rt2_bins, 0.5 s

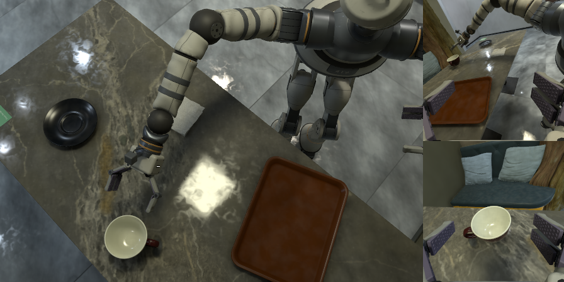R 629 -572 158, 86 -25 -44, -35 -92 -18, 120. L 352 114 254, -6 -95 -32, -95 15 -28, 120. Camera 822 -313 1136, -38 -6 -92, -16 99 0

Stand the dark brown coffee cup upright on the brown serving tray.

0 128 126 129 145 128 122 0 128 128 128 128 128 128 0
